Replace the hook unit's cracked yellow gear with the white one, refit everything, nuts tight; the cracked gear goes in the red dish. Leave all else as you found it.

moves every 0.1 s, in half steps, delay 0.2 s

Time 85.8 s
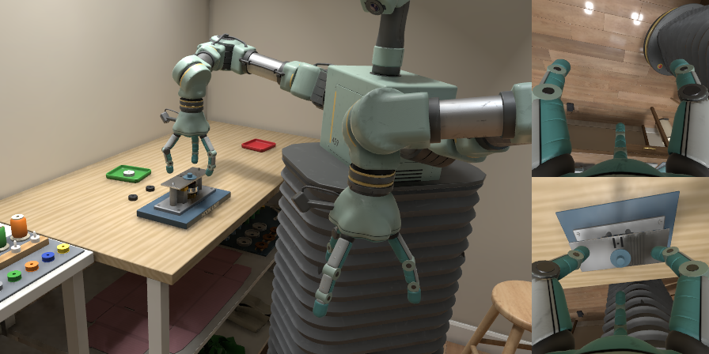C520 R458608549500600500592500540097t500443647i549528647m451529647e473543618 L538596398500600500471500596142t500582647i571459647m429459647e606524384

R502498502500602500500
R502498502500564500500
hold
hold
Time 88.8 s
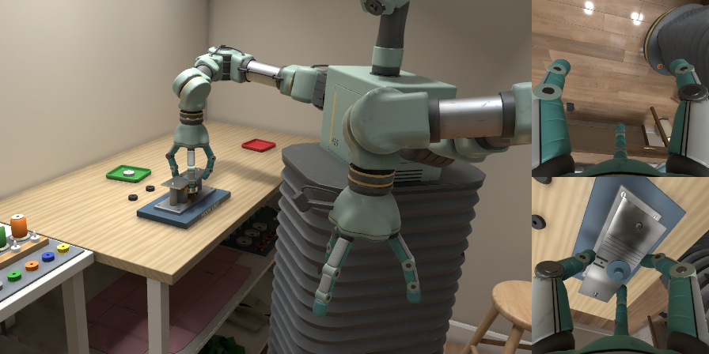C520 R458616549500600500592500460066t500453647i531522646m468522646e472550618 L538596398500600500471500596142t500582647i571459647m429459647e606524384

R487452508i495486497m506487497
R461460521
R430472538m505486497
R403482553
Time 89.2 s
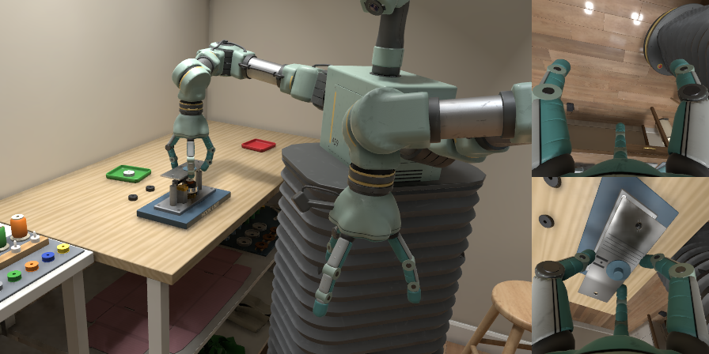C520 R457609550500600500592500460065t500453647i531521646m469521646e473547618 L538596398500600500471500596142t500582647i571459647m429459647e606524384

R386490560i496486497m504486497
R382492564
R395506557i497486498m503486498
R412524548i488491496m512492496
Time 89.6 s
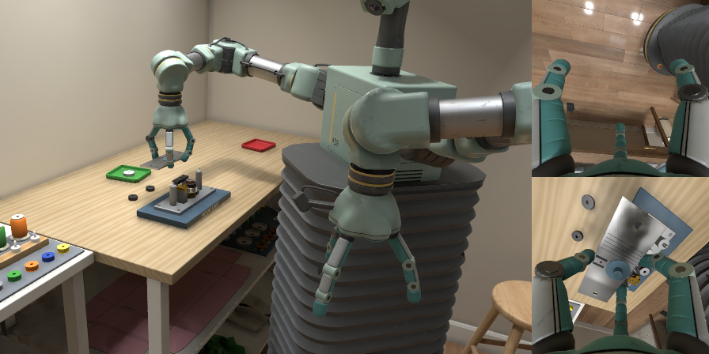C520 R441607558501600500592499460065t500452647i531520646m468520646e474545620 L538596398500600500471500596142t500582647i571459647m429459647e606524384

R436558535
R458592524
R476612515i493489497m507489497
R489612508m504488498
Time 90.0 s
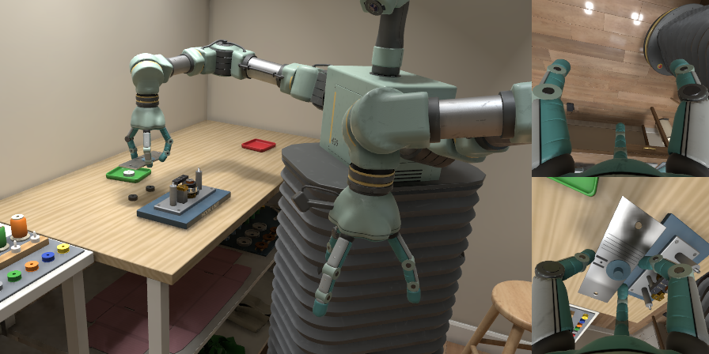C520 R426613565501600500592499460061t500453647i527521645m473521645e473547618 L538596398500600500471500596142t500582647i571459647m429459647e606524384

R497592504
R502564502500498502500i496488497
R502538500i493490497m507491497
hold
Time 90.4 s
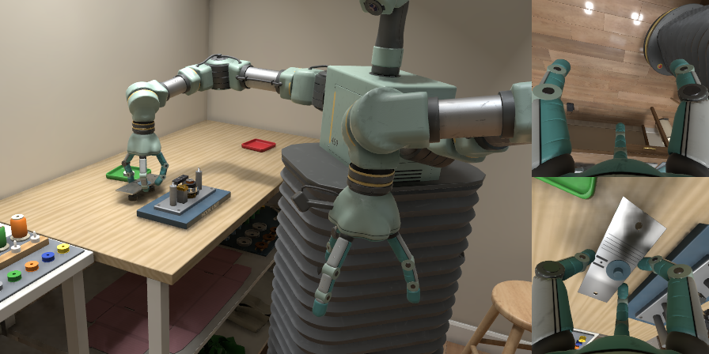C520 R423631567501600500592499460061t500453647i526521645m473521645e471556617 L538596398500600500471500596142t500582647i571459647m429459647e606524384

hold
hold
R504498501t500514498i495493498m505493498
Rt500505500i498497500m502497500
